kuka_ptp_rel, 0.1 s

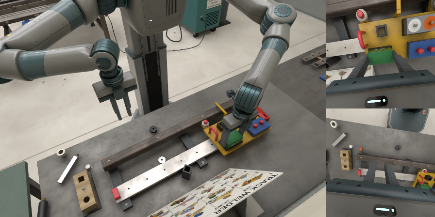R joints 69 71 -70 134 -95 94 -116, 425 -357 258, 0 0 -100, 5 100 0, 28. L joints 79 10 -103 73 84 -73 62, 654 5 89, -1 0 -100, 5 100 0, 80. Torso joints 830. Base. Camera 926 -448 835, -58 30 -76, 51 86 -5

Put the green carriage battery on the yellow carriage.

L: PTP_REL {A1 -0.03, A2 0.05, A3 0.00, A4 0.02, A5 -0.02, A6 0.02, A7 -0.04}
L: GRIP(94.8)
